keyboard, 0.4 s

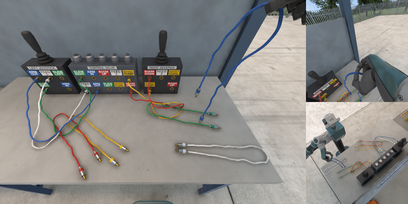R 238 57 305, -37 72 58, 85 1 52, 0, tips 19 36 106, 19 52 108, 6 45 63, -11 43 56, -22 42 51. Base. Head 0 47. Camera 519, 0 73 68, 100 0 0

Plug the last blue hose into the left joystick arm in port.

> a3 f1 s2 q1
